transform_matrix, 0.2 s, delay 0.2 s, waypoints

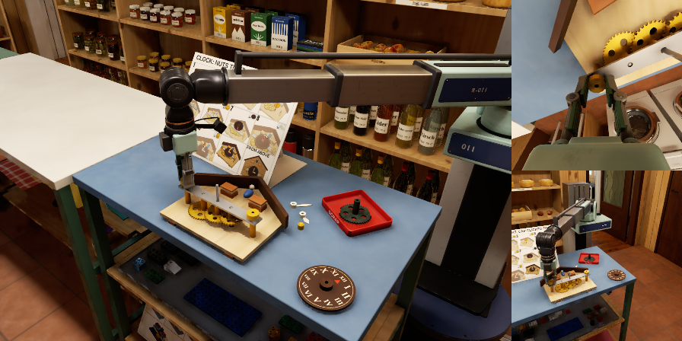R 758 -562 92, 0 0 -100, 43 90 0, 26. Base. Camera 1303 65 621, -67 -52 -53, -61 79 0
matrix: -0.902 0.432 -0.003 0.758 0.432 0.902 -0.003 -0.562 0.002 -0.005 -1.000 0.092; gripper: 0.026
base: 0.000 0.000 0.000

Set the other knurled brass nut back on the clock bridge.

matrix: -0.969 0.247 -0.003 0.758 0.247 0.969 -0.004 -0.563 0.001 -0.004 -1.000 0.091; gripper: 0.035
base: 0.000 0.001 0.000
